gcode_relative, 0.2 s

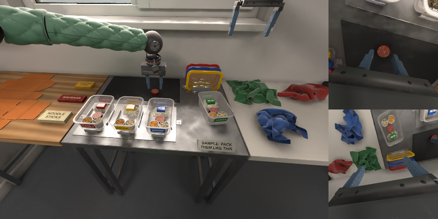R 710 -245 1138, 0 0 -100, 0 100 0, 110. L 743 103 875, 0 0 -100, 0 100 0, 52. Head 5 42. Camera 145 6 1268, 73 6 -68, 8 -100 0

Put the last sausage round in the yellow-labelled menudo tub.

T1 G91 G1 X0.0 Y0.1 Z0.0
T2 G91 G1 X-2.2 Y0.8 Z-16.4 A0.0 B0.0 C0.0 S48.5
